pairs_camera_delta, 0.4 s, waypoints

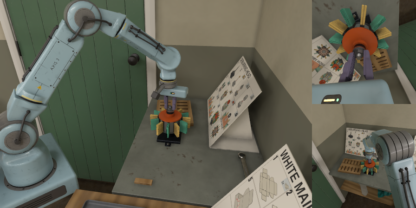R 48 7 947, 1 88 47, -94 -15 30, 21. Camera 606, -1 -88 -47

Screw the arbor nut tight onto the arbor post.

position x=+1 y=+0 z=-1 rotation rx=+0.0 ry=+0.0 rz=+0.0 grip=-21
